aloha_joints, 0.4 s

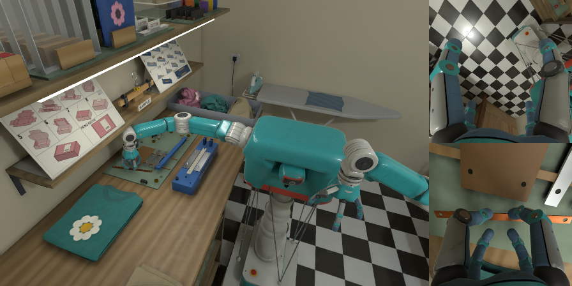R joints -32 78 37 65 -101 88 83, 166 -813 855, -1 -8 -100, 55 83 -7, 35, tips 0 -24 123, 24 0 123, 0 24 123, -24 0 123. L joints 106 47 -52 94 -67 115 -11, 399 131 1164, 1 0 -100, 0 -100 0, 126, tips 0 73 123, 73 0 123, 0 -73 123, -73 0 123. Torso joints 386. Base. Camera 1015 -76 1773, -78 -24 -58, -33 94 4
[1.849, 0.822, -0.912, 1.645, -1.161, 2.012, -0.192, 1.00, 0.000, 0.073, 0.123, 0.073, 0.000, 0.123, 0.000, -0.073, 0.123, -0.073, 0.000, 0.123, -0.560, 1.366, 0.643, 1.139, -1.767, 1.529, 1.450, 0.27, 0.000, -0.024, 0.123, 0.024, 0.000, 0.123, 0.000, 0.024, 0.123, -0.024, 0.000, 0.123, 0.386, 0.000, 0.000, 0.000]

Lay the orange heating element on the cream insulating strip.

[1.848, 0.823, -0.912, 1.645, -1.161, 2.013, -0.192, 1.00, 0.000, 0.073, 0.123, 0.073, 0.000, 0.123, 0.000, -0.073, 0.123, -0.073, 0.000, 0.123, -0.459, 1.384, 0.552, 1.009, -1.715, 1.567, 1.370, 0.27, 0.000, -0.024, 0.122, 0.024, 0.000, 0.123, 0.000, 0.024, 0.123, -0.024, 0.000, 0.123, 0.386, 0.000, 0.000, 0.000]
